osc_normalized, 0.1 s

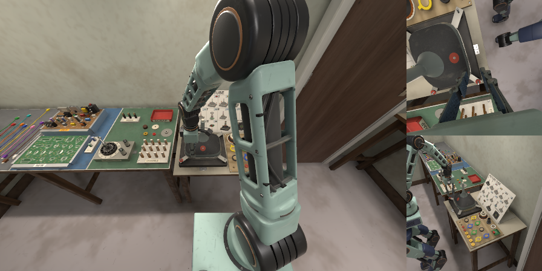R 411 189 158, 1 0 -100, -100 -2 -1, 36. Base. Camera -2 135 752, 66 0 -75, 0 -100 0

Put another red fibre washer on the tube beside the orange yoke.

[-0.002, -0.140, -0.012, 0.000, 0.000, 0.000, 0.48, 0.000, 0.000, 0.000]
